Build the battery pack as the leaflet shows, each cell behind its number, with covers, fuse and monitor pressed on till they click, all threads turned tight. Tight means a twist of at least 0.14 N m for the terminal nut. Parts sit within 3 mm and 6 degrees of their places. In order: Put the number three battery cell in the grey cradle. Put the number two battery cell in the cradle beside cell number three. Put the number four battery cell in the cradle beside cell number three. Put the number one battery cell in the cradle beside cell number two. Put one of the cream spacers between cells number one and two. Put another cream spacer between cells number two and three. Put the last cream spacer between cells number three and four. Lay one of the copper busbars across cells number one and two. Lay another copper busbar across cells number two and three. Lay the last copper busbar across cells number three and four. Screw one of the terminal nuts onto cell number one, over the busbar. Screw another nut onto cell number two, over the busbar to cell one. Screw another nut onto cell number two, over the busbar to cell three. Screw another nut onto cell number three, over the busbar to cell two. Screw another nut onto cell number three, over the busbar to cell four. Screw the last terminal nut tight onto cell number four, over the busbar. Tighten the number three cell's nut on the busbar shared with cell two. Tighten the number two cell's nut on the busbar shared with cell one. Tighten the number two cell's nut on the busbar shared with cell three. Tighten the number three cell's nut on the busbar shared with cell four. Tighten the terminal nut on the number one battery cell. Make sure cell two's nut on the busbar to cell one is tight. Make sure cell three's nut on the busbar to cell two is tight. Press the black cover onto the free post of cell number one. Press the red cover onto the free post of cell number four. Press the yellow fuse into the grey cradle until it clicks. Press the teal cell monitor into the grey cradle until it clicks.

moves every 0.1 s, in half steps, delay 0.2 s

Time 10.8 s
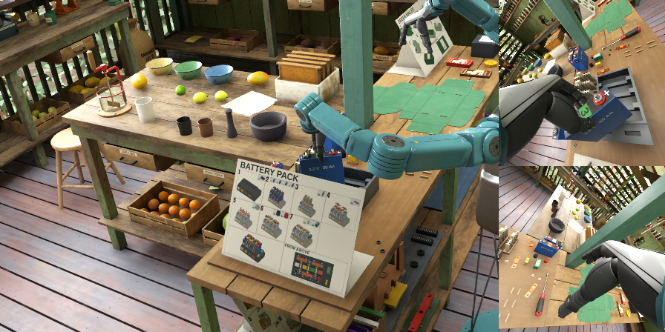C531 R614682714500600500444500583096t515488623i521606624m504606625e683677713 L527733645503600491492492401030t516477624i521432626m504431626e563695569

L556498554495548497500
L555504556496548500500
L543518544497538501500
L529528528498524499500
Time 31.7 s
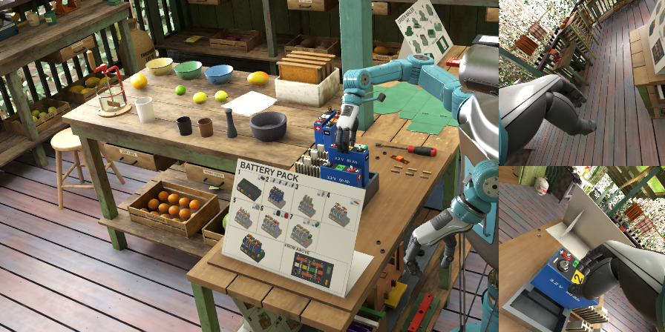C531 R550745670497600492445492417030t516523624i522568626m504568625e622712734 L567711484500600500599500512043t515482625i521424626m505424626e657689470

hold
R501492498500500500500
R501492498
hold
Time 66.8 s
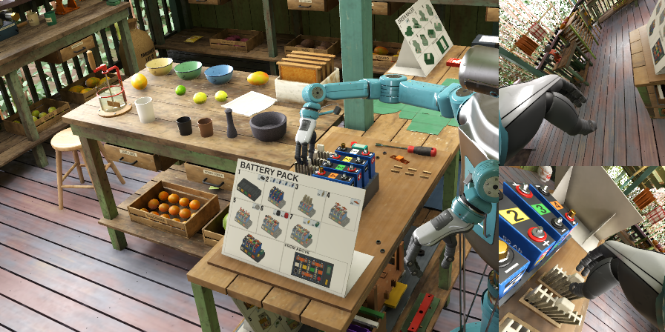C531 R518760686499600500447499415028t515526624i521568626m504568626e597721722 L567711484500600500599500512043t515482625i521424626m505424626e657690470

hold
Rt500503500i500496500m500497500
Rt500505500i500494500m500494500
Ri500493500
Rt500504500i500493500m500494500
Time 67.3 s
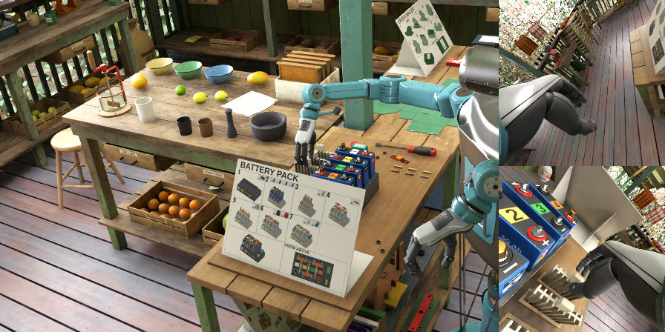C531 R517761686499600500447499415025t515527624i521567626m504566626e597721722 L567711484500600500599500512043t515482625i521424626m505424626e657690470

Rt500504500i500493500m500494500
Ri500493499m500494499
Rt500504500i500493499m500494499
Rt499504500i500494500m500495500
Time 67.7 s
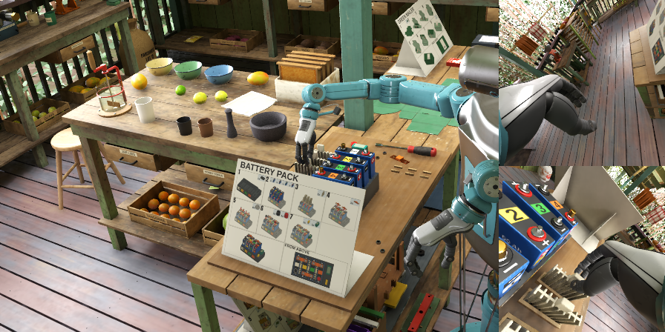C531 R517761686500600500447499415011t516532624i521558626m504558626e597721722 L567711484500600500599500512043t515482625i521424626m505424626e657690470

Rt499500500i500499500m500495500
Rt500506498i500496498m500500499
Rt501513496i499491496m500498498
Rt502522492i499490494m501497497
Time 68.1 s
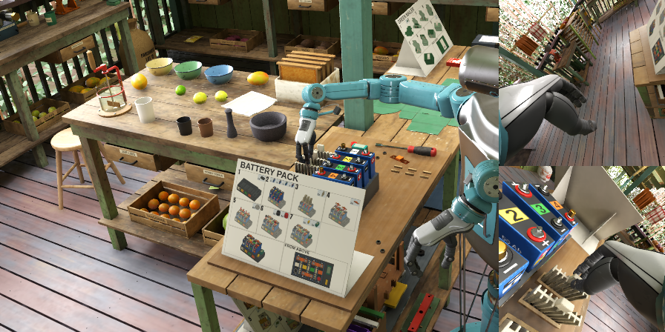C531 R517760686499600500447499415007t515532625i521554627m504554626e597721722 L567711484500600500599500512043t515482625i521424626m505424626e657690470

Rt502522492i499490494m501496498
Rt503523492i499487494m500494498
Ri499485494m500493498
Rt502520493m500492497
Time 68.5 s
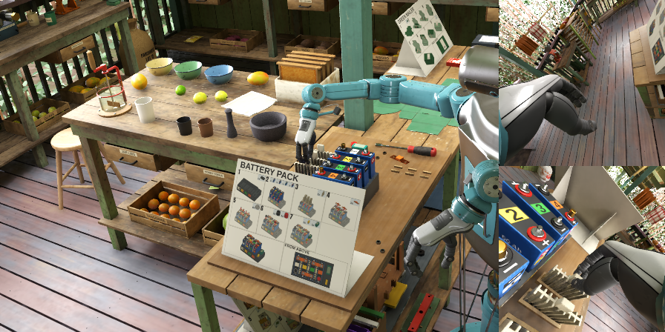C531 R517761686500600500447499415005t515535624i521554626m505555625e597721722 L567711484500600500599500512043t515482625i521424626m505424626e657690470

hold
hold
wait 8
R500482500
R500460500
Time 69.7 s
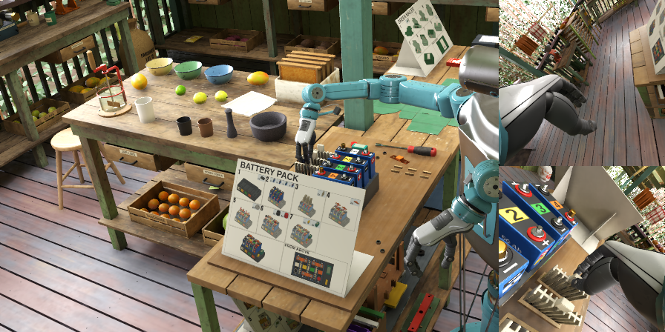C531 R517761686499600500447499415005t515534624i521554626m504554625e597721722 L567711484500600500599500512043t515482625i521424626m505424626e657690470

R500442500
R503432499
R503414499e492468494
R505398498503500499500e487460489
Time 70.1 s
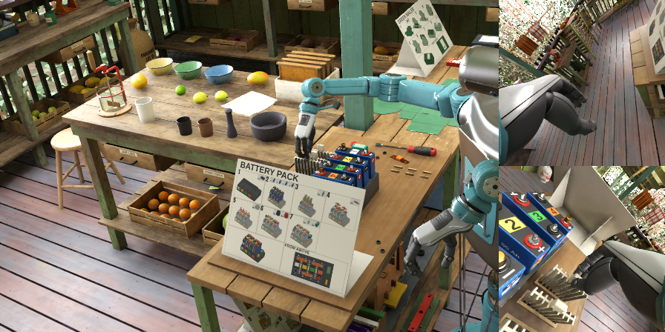C531 R517754686499600500447499415005t515534624i521554626m504554625e596719721 L567711484500600500599500512043t515482625i521424626m505424626e657690470

R512390495e484454488
R517390488504500497500
R528394485504500497500
R537398478504500496500
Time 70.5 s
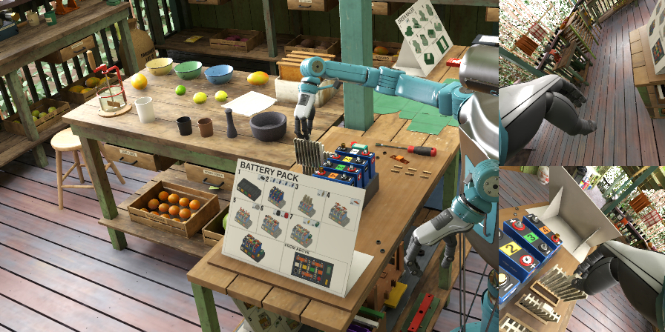C531 R519734685500600501447500415005t515534624i521554626m504554625e593712720 L567711484500600500599500512043t515482625i521424626m505424626e657689470

R554410473507502495500
R570428463510502494500
R585454455513502491500
R591482451513502491500e521488517
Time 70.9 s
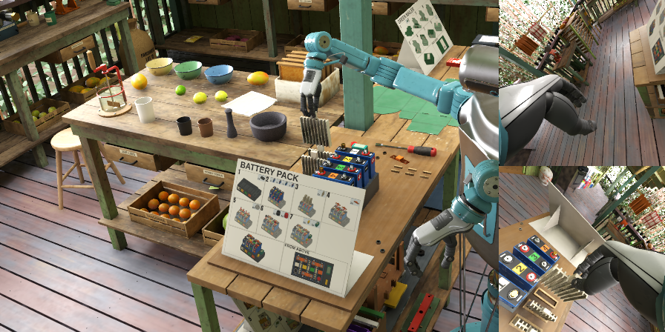C531 R527713681502600504447505416005t515535624i521554626m504554625e592704717 L567711484500600500599500512043t515482625i521424626m505424626e657689470

R584518457512502490500e527502522
R570548463509500491500
R543560477505500494500
R519552489
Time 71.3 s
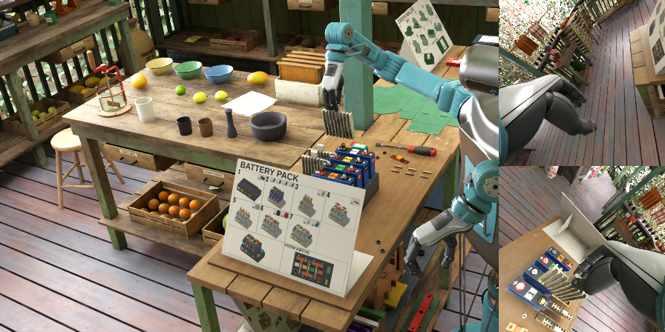C531 R544708672507599514446515417005t515535624i521554626m504554625e596701720 L567711484500600500599500512043t515482625i521424626m505424626e657689470

R505532498
hold
hold
hold
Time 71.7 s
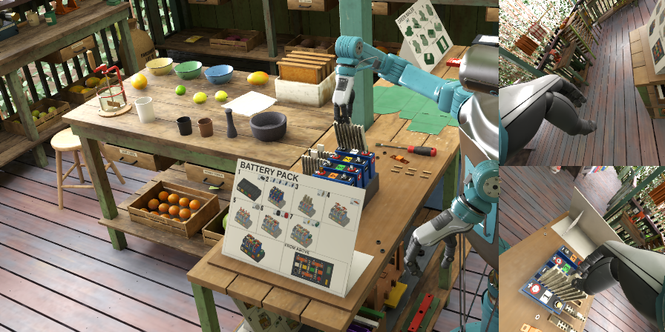C531 R550718669510598516446519418005t515535624i521554626m504554625e600705724 L567711484500600500599500512043t515482625i521424626m505424626e657689470

R497516496501496503500
R496530494502492505500
R498528495503494504500
R499518497
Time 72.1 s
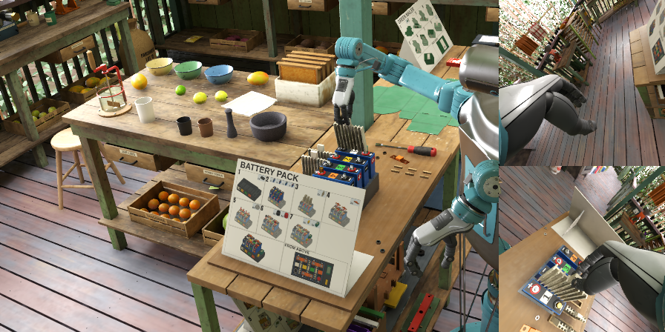C531 R550720669509598516447518417005t515535624i521554626m504554625e600706724 L567711484500600500599500512043t515482625i521424626m505424626e657689470

R497510496
R496506494t503520493i499484493
R500502500496500503500
R505502507493500505500
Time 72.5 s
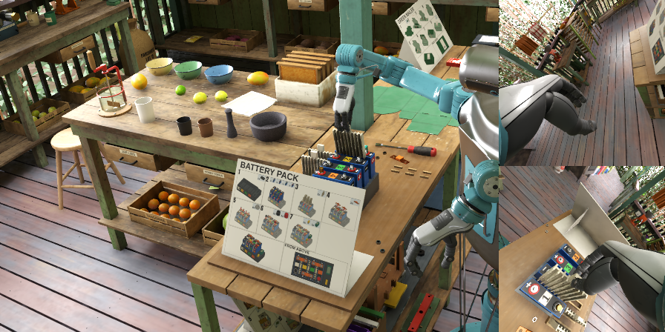C531 R550724668507598518449519416005t515535624i521554626m504554625e600707725 L567711484500600500599500512043t515482625i521424626m505424626e657689470

R509502513489500508500
R511504514488500507500
R512506517487500509500
R513510520484500510500
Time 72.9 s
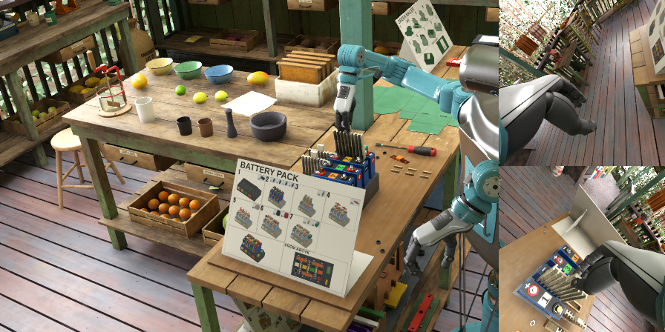C531 R550725669504599513448513415005t516534624i522554626m504554625e604708727 L567711484500600500599500512043t515482625i521424626m505424626e657689470

R511514519487500509500
R507514512491500505500
hold
R500504500
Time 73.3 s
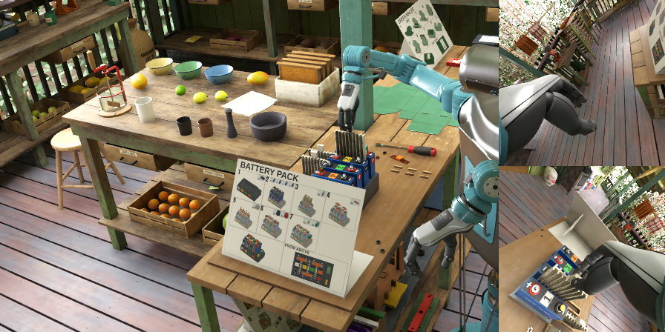C531 R552727672497600503448502415005t516534624i522553626m504554625e614710732 L567711484500600500599500512043t515482625i521424626m505424626e657689470

hold
hold
hold
R494522504495500493500
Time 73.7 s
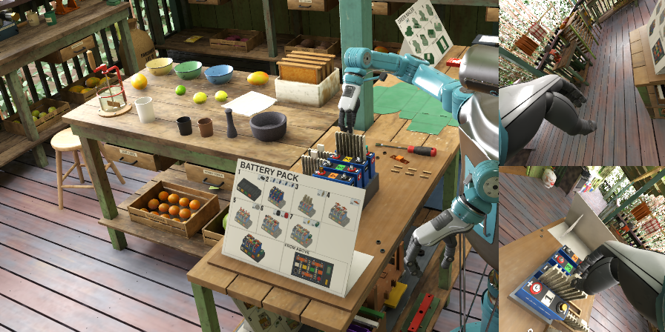C531 R553728673497600502448500415005t516534624i522553626m504554625e616710733 L567711484500600500599500512043t515482625i521424626m505424626e657689470

R488546510491500487500
R485560513488500483500
R486558511488500483500
R490550506492500489500
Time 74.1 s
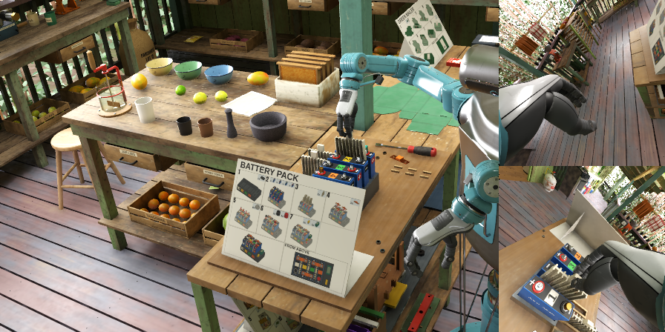C531 R551734674503600498448500415005t516534624i522553626m504554625e616711733 L567711484500600500599500512043t515482625i521424626m505424626e657689470

R496538503
R496522503
R493510505
R488502507
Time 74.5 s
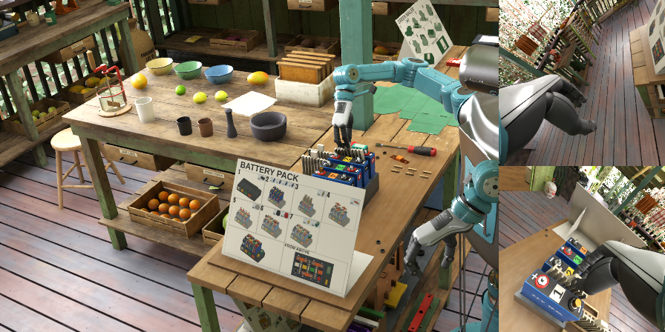C531 R550744675510599493448499415005t516534624i522553626m504554625e616713733 L567711484500600500599500512043t515482625i521424626m505424626e657689470

R488502505502500501500
R501506498505500507500
R516510490509500513500
R521516488510500516500
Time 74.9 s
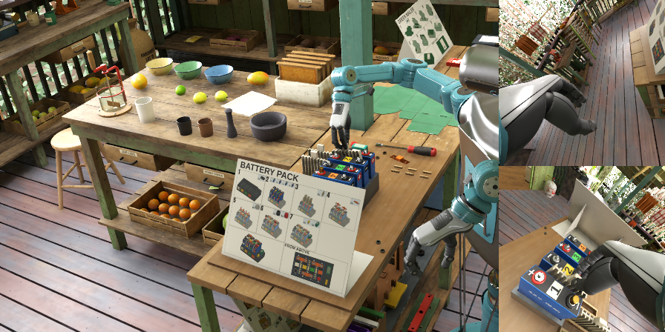C531 R548745676509599494448499415005t516534624i522553626m504554625e616714732 L567711484500600500599500512043t515482625i521424626m505424626e657689470

R520520487509500513500
R516522490506500510500
R513520491504500506500
R507512495
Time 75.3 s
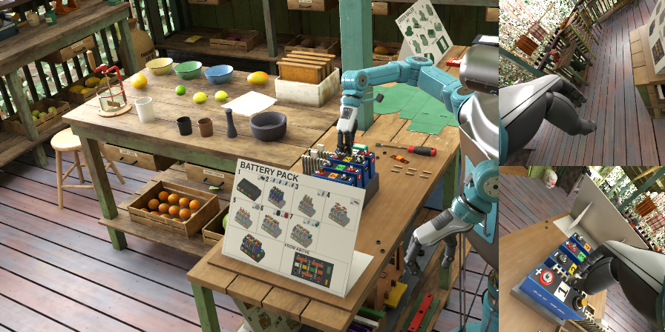C531 R551748674499600500448500415005t516534624i522553626m504554625e620713734 L567711484500600500599500512043t515482625i521424626m505424626e657689470

R504504497
R500502500500500500500
hold
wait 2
R500502500
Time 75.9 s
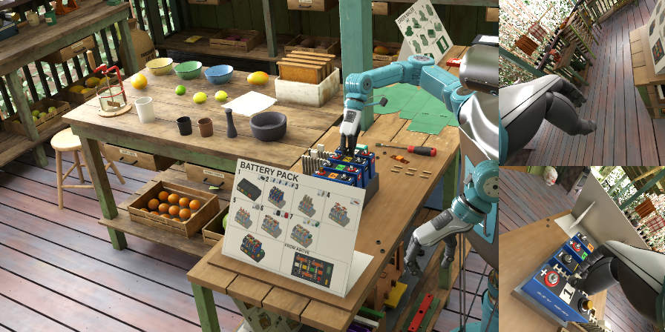C531 R553750673497600501448499415004t516534624i522553626m504554625e622713735 L567711484500600500599500512043t515482625i521424626m505424626e657689470

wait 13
Rt503520493i498484493m501492496
hold
hold
hold
hold
Rt503519494m500493496
Rt501509497i499493497m500496498
Rt500500499i500501500m500500501
Rt500499500m500501500
Rt500499500i500502500m500502500
Rt500499500i500502500m500503499
Rt500498500i500503500m500504500
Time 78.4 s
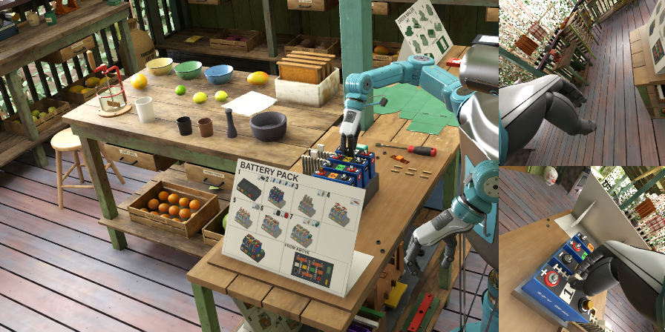C531 R553750673497600501448499415008t516532624i522555626m504554625e622713735 L567711484500600500599500512043t515482625i521424626m505424626e657689470

Rt500494500i500510500m500508501
Rt500496500i500508500m500507501
Rt499499500m500505500
Rt499502500i499501500
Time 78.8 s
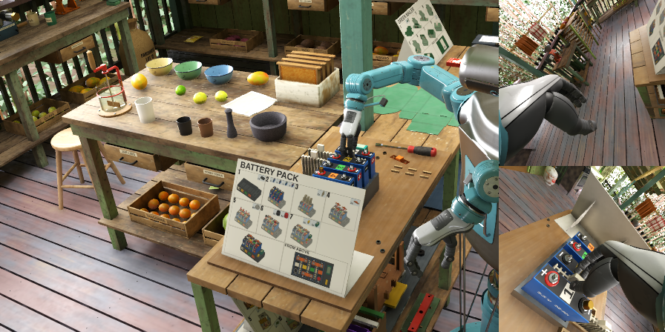C531 R553751673497600501448499415018t516528625i522561626m504561625e622713735 L567711484500600500599500512043t515482625i521424626m505424626e657689470

hold
hold
R500488500
R500470500
R489454508
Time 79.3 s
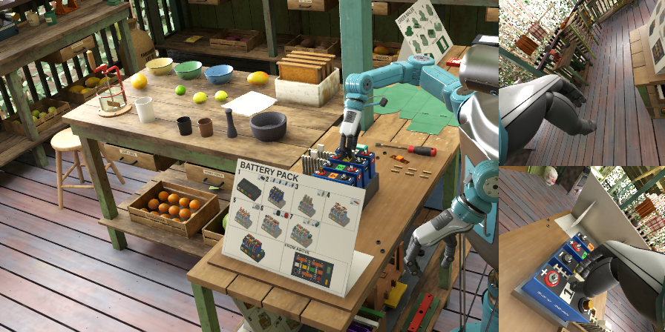C531 R553750673497600501448499415020t515529625i521564626m504564625e622713735 L567711484500600500599500512043t515482625i521424626m505424626e657689470

R473448522
R448454541499500497500
R426468559499502497500
R412488570499502497500e444500479
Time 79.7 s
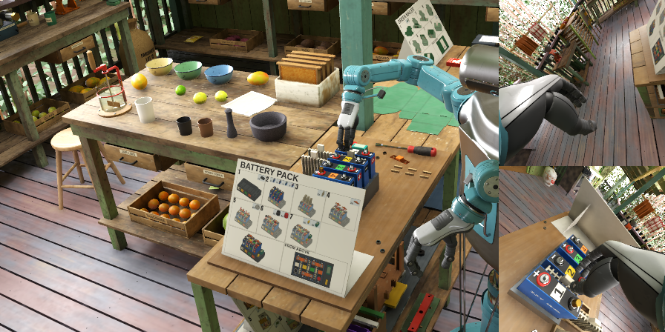C531 R550742675496600501448499415020t515529625i521564626m504564625e620712734 L567711484500600500599500512043t515482625i521424626m505424626e657689470

R408504573499502497500
R421524566499502497500
R439548550501502498500
R462558532503502499500
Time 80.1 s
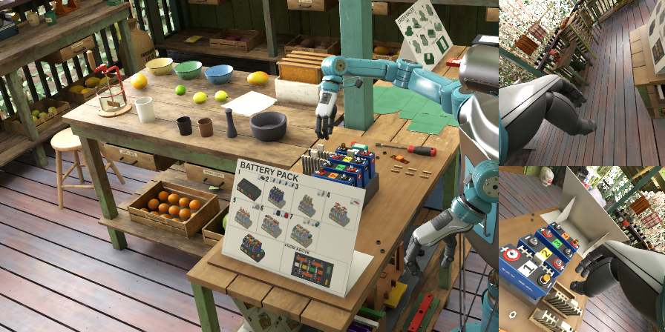C531 R534739688499600500447499415020t515529625i521564626m504564625e609713730 L567711484500600500599500512043t515482625i521424626m505424626e657689470

R481554515
R493534505
R499516502
hold
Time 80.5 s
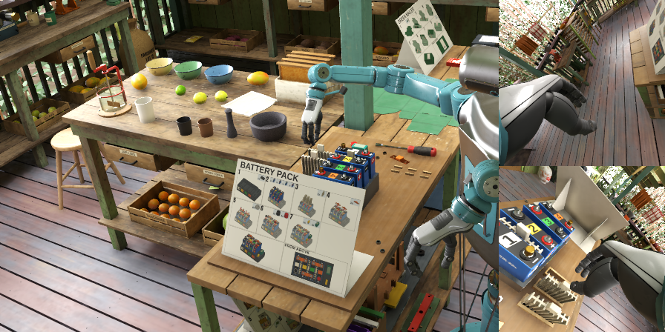C531 R525749696501600500446500416020t515529625i521564626m504564625e603716726 L567711484500600500599500512043t515482625i521424626m505424626e657689470

hold
R500502500
R500514500500502500500t500496500i500504500m500504500
R499526502
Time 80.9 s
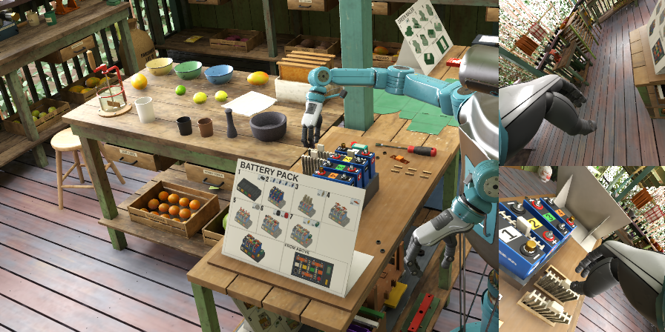C531 R525751696500600500446500416020t515529625i521564626m504564625e603716727 L567711484500600500599500512043t515482625i521424626m505424626e657689470

R499532502
R499534502
R500532500
R500526500
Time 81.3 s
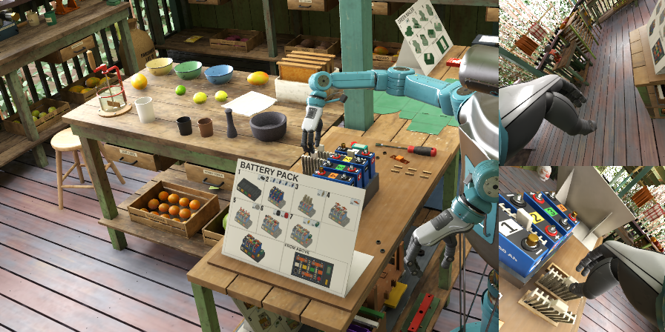C531 R524756696500600500445500416028t515525625i521568626m504568625e604717727 L567711484500600500599500512043t515482625i521424626m505424626e657689470

R500514500
R500506500
hold
hold
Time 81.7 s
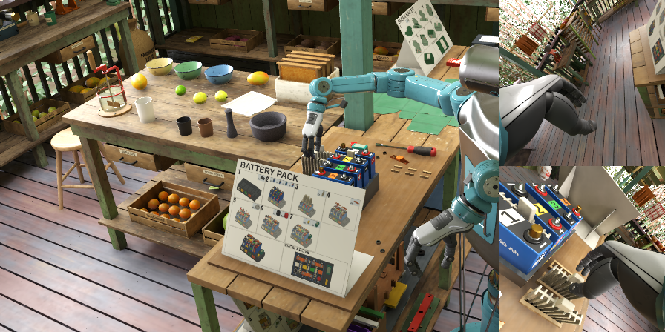C531 R524760696500600500445500416028t515525625i521568626m504568625e605719727 L567711484500600500599500512043t515482625i521424626m505424626e657689470

hold
Rt500507500i500493500m500495500
hold
Rt500506500i500492499m500495500
Rt500505500i500492499m500495500
Rt500505500m500495500
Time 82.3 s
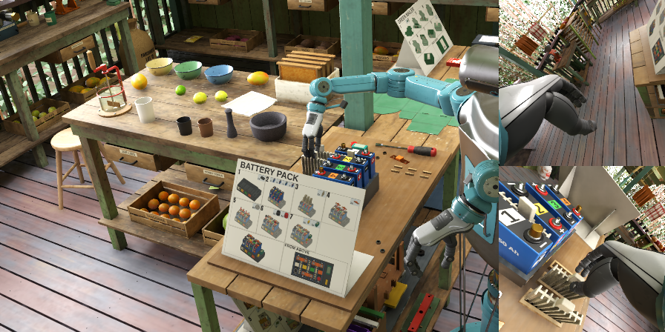C531 R524760696500600500445500416019t515530625i521563626m504565625e605719727 L567711484500600500599500512043t515482625i521424626m505424626e657689470

Rt500505500i500495500m500495500
Rt500501500i501500500m500495500
Rm500495500
Rm500497500
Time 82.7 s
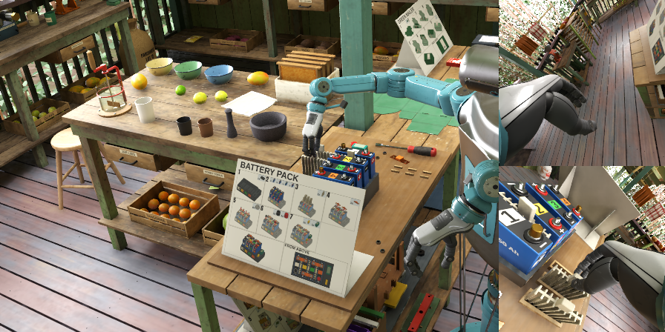C531 R524760696500600500445500416008t515534625i521557626m504559625e605719727 L567711484500600500599500512043t515482625i521424626m505424626e657689470

Rt501511497i499494498m500498499
Rt502518494i498489496m500497497
Rt502523492i498486495m500495497
Rt502521492m501494497
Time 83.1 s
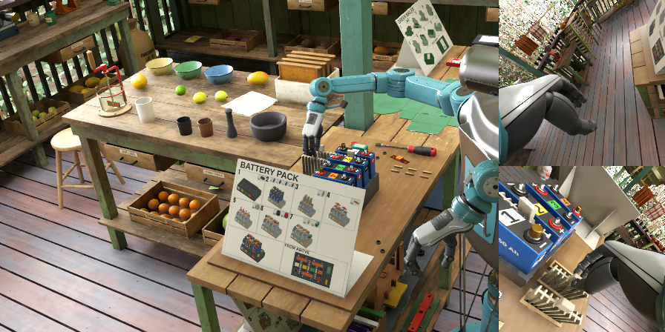C531 R524760696500600500445500416007t515534625i522556625m504556626e605719727 L567711484500600500599500512043t515482625i521424626m505424626e657689470

hold
hold
hold
hold
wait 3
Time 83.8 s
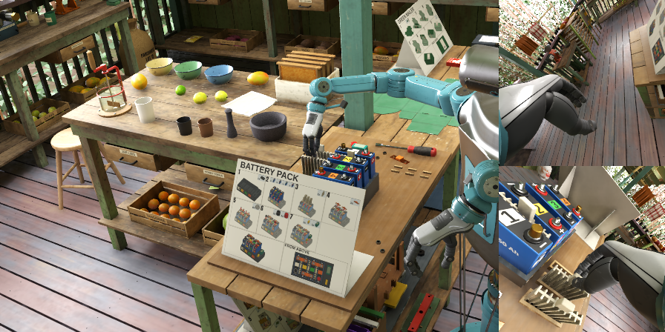C531 R524760696500600500445500416005t515536624i520556626m505557625e605719727 L567711484500600500599500512043t515482625i521424626m505424626e657689470

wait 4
R500480500
R500460500
R501438498
R501426498
R502408496e487468494
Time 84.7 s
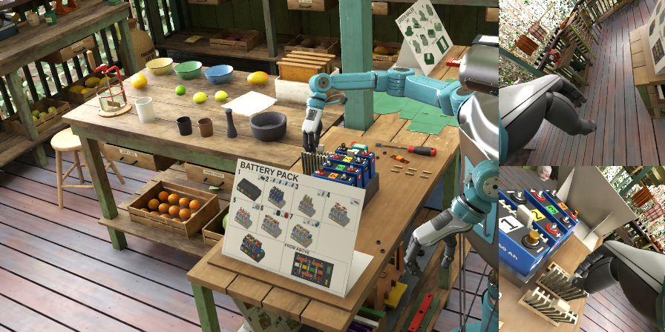C531 R524755696500600500445500416005t515536624i520556626m505557625e604718727 L567711484500600500599500512043t515482625i521424626m505424626e657689470

R504394493
R508384484
R512386475504500497500
R516392463506500496500
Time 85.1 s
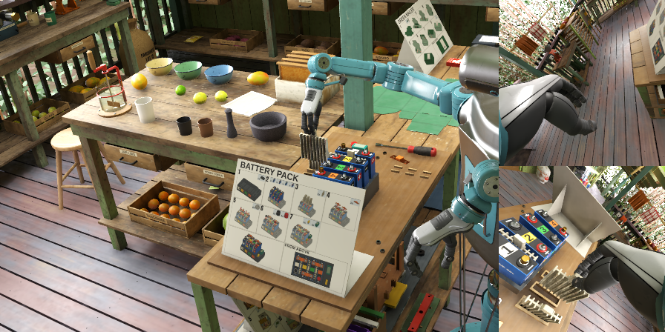C531 R525735695500600500445500416005t514537624i520556626m505557625e602712726 L567711484500600500599500512043t515482625i521424626m505424626e657689470

R522400451506500496500
R532416431507500495500
R540436415511500492500
R544462401511500492500e478472478
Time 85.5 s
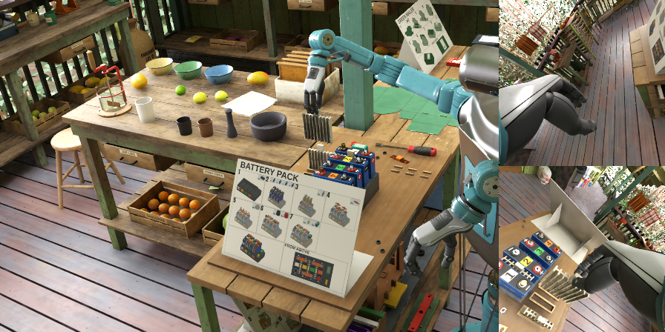C531 R529714687502600504445504416005t514537624i520556626m505557625e596705721 L567711484500600500599500512043t515482625i521424626m505424626e657689470

R544486397511500492500e482478478
R543518405511500492500e487492482
R536544419510500494500
R523556449504500496500
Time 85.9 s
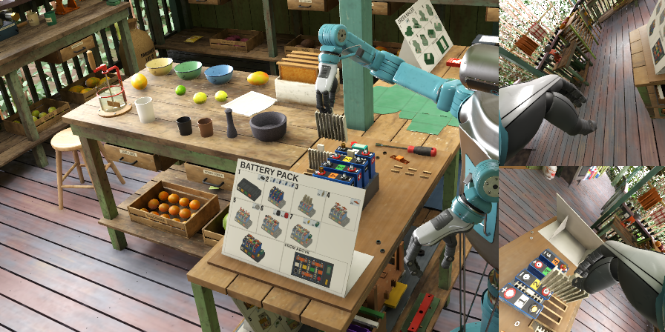C531 R538707667508599512446514417005t514537624i520556626m505557625e592699716 L567711484500600500599500512043t515482625i521424626m505424626e657689470

R512552477t502519493i500485494
R504534496
hold
Ri498487495
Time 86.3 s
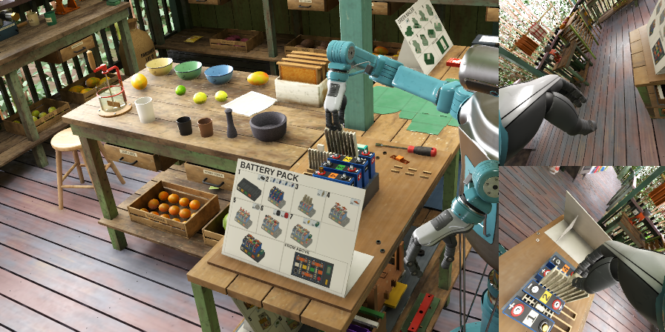C531 R543718658510598516446519418005t514536624i521555626m505557625e590702716 L567711484500600500599500512043t515482625i521424626m505424626e657689470

hold
hold
R499500502499510502500
R499502502496516503500
